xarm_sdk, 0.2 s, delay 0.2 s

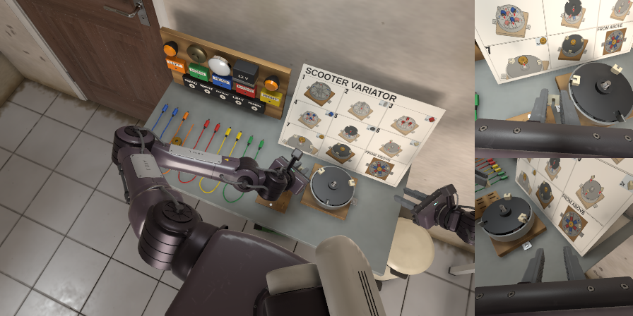R 541 -207 117, 32 68 -66, 91 -42 0, 29. L 474 92 107, 70 -19 -69, -26 -96 0, 17. Base. Camera 28 48 1093, 35 22 -91, 50 -86 -1
right.set_servo_cartesian([540.7, -207.1, 116.6, -179.9, -48.9, 65.2])
right.set_gripper_position(227)
left.set_servo_cartesian([474.2, 92.1, 107.1, 179.6, -46.8, -15.0])
left.set_gripper_position(134)
base.move(0.0, 0.0, 0.0)

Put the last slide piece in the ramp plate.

right.set_servo_cartesian([540.5, -207.5, 116.6, -180.0, -48.9, 65.2])
left.set_servo_cartesian([443.7, 7.0, 115.0, 179.8, -46.9, 0.7])
left.set_gripper_position(95)
